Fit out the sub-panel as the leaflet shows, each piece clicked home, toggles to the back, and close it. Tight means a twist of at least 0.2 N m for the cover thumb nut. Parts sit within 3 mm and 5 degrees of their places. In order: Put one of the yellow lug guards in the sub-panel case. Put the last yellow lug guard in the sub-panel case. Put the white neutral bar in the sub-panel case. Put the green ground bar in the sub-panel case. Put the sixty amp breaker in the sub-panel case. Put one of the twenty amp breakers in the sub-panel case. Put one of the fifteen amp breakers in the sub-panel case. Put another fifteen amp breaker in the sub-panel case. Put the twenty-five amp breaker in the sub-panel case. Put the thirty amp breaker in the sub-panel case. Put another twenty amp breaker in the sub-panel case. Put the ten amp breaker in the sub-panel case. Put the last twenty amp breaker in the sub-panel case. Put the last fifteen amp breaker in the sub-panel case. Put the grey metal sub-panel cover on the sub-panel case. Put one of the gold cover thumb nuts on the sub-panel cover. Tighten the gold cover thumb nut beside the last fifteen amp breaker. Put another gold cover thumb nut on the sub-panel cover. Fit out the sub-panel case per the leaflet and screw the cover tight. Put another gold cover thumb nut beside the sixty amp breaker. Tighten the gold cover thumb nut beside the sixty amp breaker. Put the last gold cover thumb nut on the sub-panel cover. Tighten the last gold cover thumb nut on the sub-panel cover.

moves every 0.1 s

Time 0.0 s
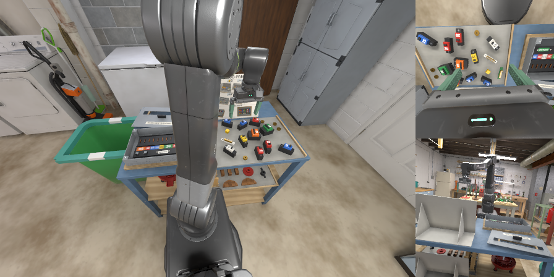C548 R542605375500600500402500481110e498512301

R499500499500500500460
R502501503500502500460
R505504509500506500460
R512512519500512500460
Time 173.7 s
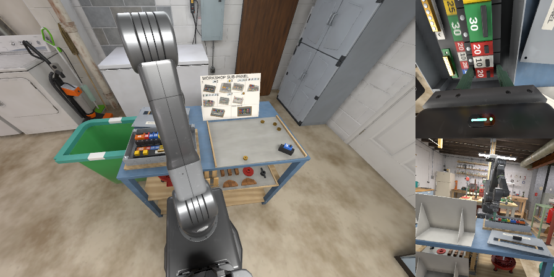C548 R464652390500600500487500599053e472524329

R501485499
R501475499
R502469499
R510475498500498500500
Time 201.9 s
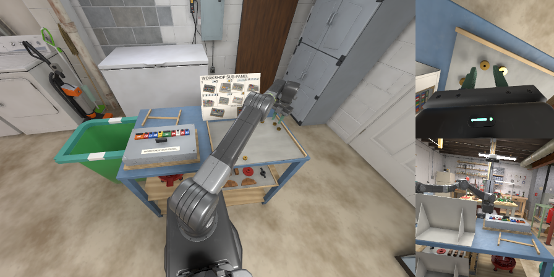C548 R617661428500600500560500420038e551587365

R500516500
R499515499
R499510498
hold
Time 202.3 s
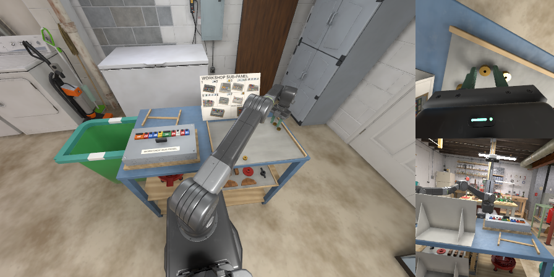C548 R617667428500600500560500420038e552589365

hold
R499498499500500500462
hold
R499499499
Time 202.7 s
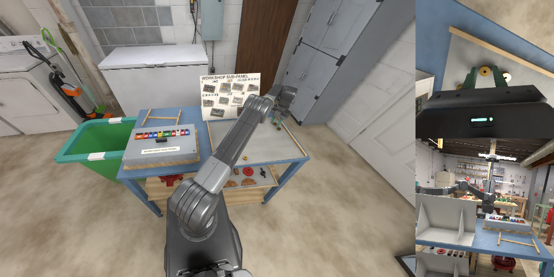C548 R617667428500600500560500420026e552590366

hold
hold
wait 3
R499492499
R499484499
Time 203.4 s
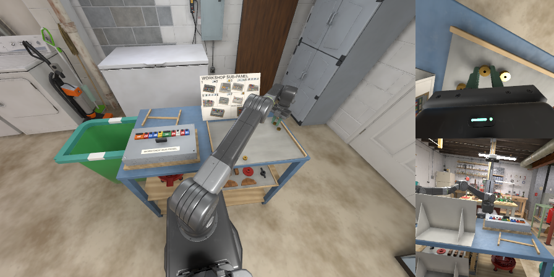C548 R617665428500600500560500420025e552589365

R496471499
R491461497500498500500
R479454496500496500500
R466455494500494500500
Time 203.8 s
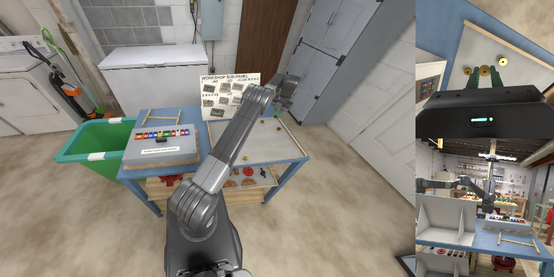C548 R611649428500600500563500422025e548577363

R452460492500491500500
R442468491500489500500
R438480490500488500500
R437492490500488500500
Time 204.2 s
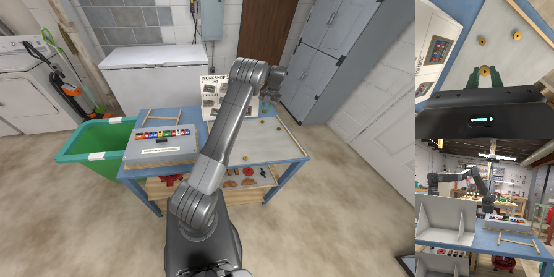C548 R586637424500600500575500434025e532552356

R437497490500488501500
R437498490499488501500
R437499490500488500500
R437499491500488500500
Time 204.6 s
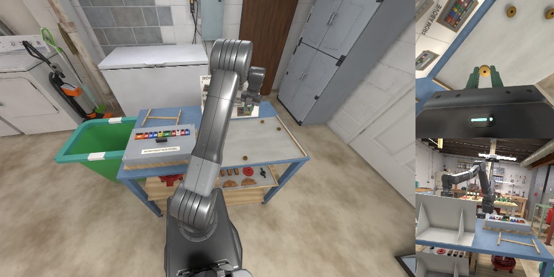C548 R558637420500600500586500449025e517539349

R437498490500488501500
R437499490500488501500
R437499490500488500500
R437499491500488500500
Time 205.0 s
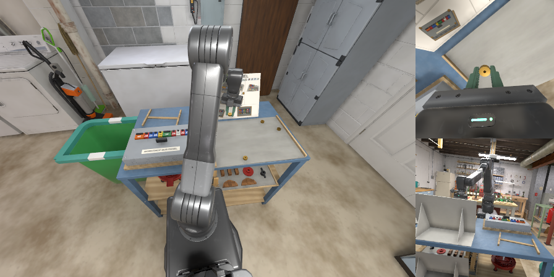C548 R531637416500600500594500466025e503531343

R437499491500488501500
R437498490500488501500
R437499490500488500500
R437499491500488500500
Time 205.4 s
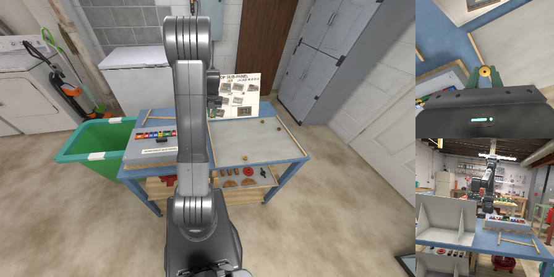C548 R503637411501600500599499484025e491526337

R438499491500488501500
R442499491500489501500
R452501492500491501500
R464503494500493501500
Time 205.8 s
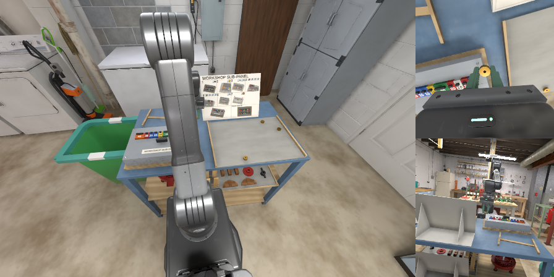C548 R480638408500600500600500499025e481524333

R479511496500496500500
R491518498500498500500
R498516499
R500509499
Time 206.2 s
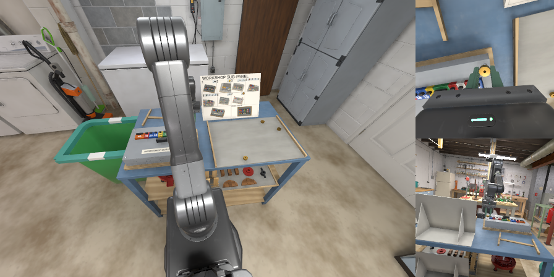C548 R476644407500600500600500502025e478526336

R500503499
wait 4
R501499499
R502499500
hold
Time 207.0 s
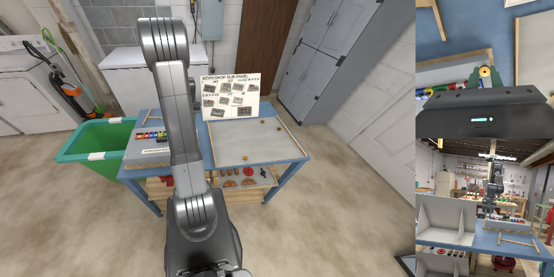C548 R476645407500600500600500502025e478527336

R500500499
hold
hold
R500503499
R500507499
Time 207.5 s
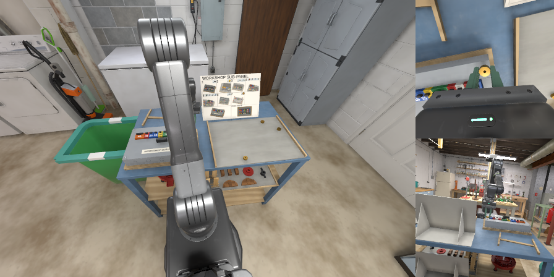C548 R476646407500600500600500502025e477527337

R500507499
R501505499
R501503498
hold
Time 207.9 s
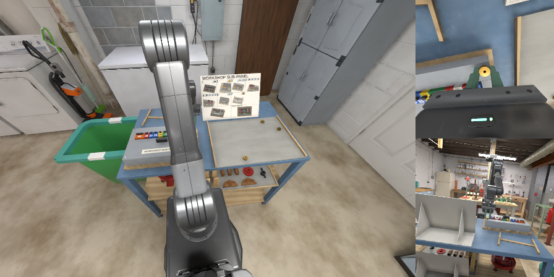C548 R476648407500600500600500502025e477528338

R500499499
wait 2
R500501499
R500504499
hold
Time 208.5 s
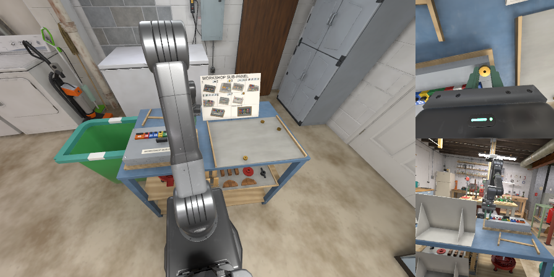C548 R476649407500600500600500502025e477528339

R500502499
hold
hold
R500502499500514500500
R500502499500529500500
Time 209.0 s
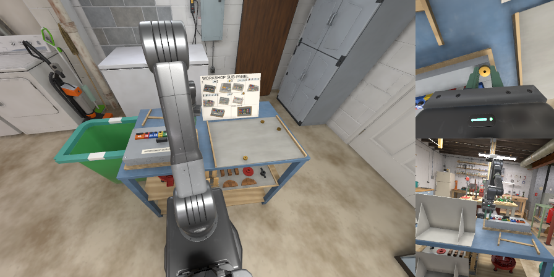C548 R476649407500600500599500488025e477528339

R500502499500543500500
R500502499500554500500
R500502499500558500500
R501502499500559500500
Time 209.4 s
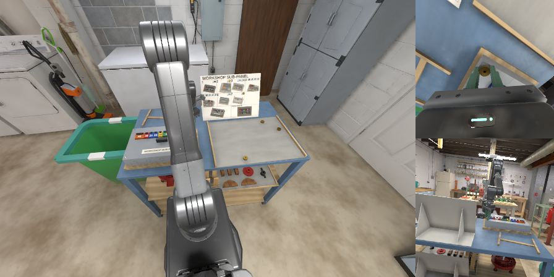C548 R476649407500600500561500421025e477528339

R501502499500560500500
R501501499500560500500
R501501499500559500500
R501501499500559500500
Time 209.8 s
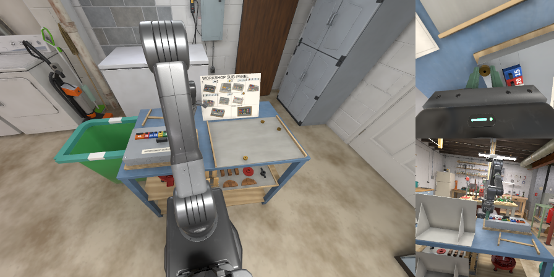C548 R476649407500600500476500403025e477528339

R501501499500559500500
R501501499500559499500
R501501499500560499500
R501501499500560500500
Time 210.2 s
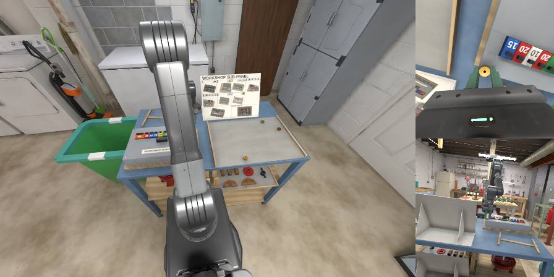C548 R476649408500600500409500458025e477528339

R501501499500559500500
R501501498500559500500
R500501498500559500500
R500501498500559500500
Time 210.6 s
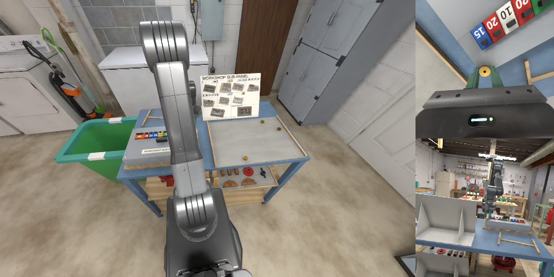C548 R476649407500600500410500544025e477528339

R500501498500560500500
R500501499500560500500
R500501499500559499500
R500501499500559499500
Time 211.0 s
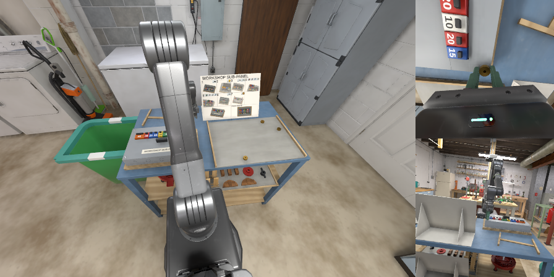C548 R476649407500600500478500598025e477528339

R500501499500559500500
R500501499500559500500
R500501499500560500500
R500501499500558500500
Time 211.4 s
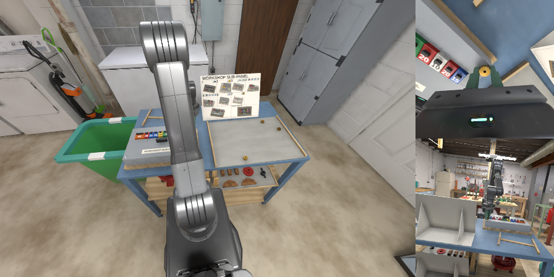C548 R476649407500600500562500578025e477528339

R500501499500548500500
R500501499500536500500
R500501499500520500500
R500501499500507500500
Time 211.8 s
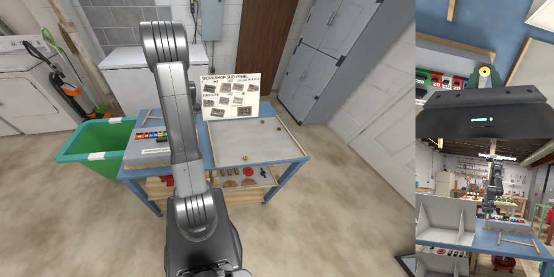C548 R476649407500600500590500544025e477528339

hold
hold
R500501499500501500510
R500501499500501500509
hold
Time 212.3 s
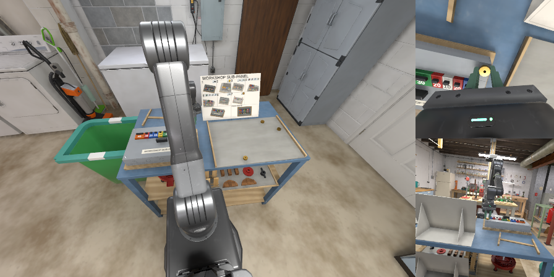C548 R476649407500600500590500543025e477528339

hold
hold
hold
R500499499501493500500
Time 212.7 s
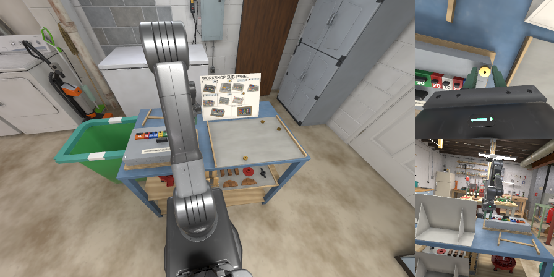C548 R476650407500600500590500544034e477529339

R500499499501482500500
R500499499500469500500
R500499500500455500500
R500499500500447500500
